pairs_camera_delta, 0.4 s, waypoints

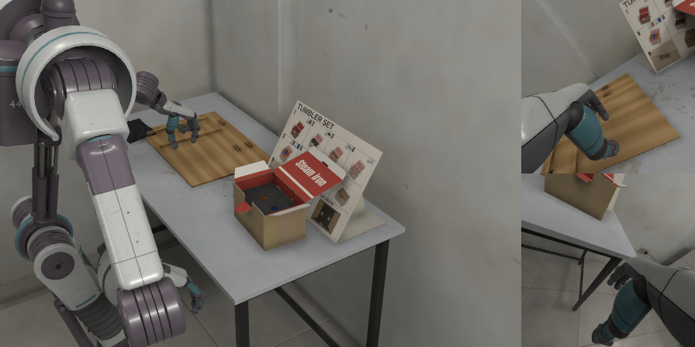R -238 358 1809, 1 85 52, 100 -6 8, 97, tips 22 -1 153, 30 117 154, 6 117 154. L -263 -112 2293, 2 86 51, -82 31 -48, 30, tips 21 -23 154, 22 -93 155, 9 -54 93. Base. Camera 1926, -1 -86 -52

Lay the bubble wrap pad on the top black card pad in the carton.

R: position x=+0 y=+0 z=+0 rotation rx=+0.0 ry=+0.0 rz=-0.1 grip=+1 index index_x=+0 index_y=+0 index_z=+0 middle middle_x=+0 middle_y=+0 middle_z=+0 | L: position x=-79 y=-35 z=+90 rotation rx=-0.4 ry=-23.2 rz=-13.3 grip=-1 thumb thumb_x=+0 thumb_y=+0 thumb_z=+0 index index_x=+0 index_y=+0 index_z=+0 middle middle_x=+0 middle_y=+0 middle_z=+0 | base forward=+0 left=+0 turn_left=+0.0
